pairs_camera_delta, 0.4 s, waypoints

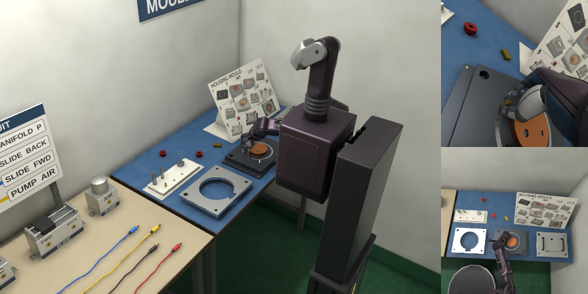R 113 16 1781, -1 82 57, -48 -51 72, 13, tips 13 21 104, 12 57 105, 5 37 61, -8 34 55, -18 33 50. Base. Camera 1070, 0 -82 -57

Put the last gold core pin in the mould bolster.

position x=+0 y=-16 z=-11 grip=-3 thumb thumb_x=+0 thumb_y=+2 thumb_z=+1 index index_x=+0 index_y=-2 index_z=+0 middle middle_x=+0 middle_y=+0 middle_z=+0 ring ring_x=+0 ring_y=-1 ring_z=+1 little little_x=+0 little_y=+0 little_z=+0
